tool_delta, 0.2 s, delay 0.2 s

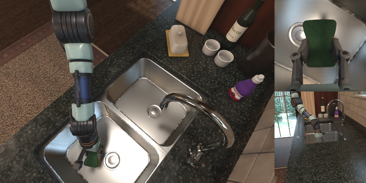R -181 718 35, -6 94 -35, -98 0 18, 46. Base. Camera 836, 2 90 43, 100 -2 0

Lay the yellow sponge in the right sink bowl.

R498500504500500500499 B500500500
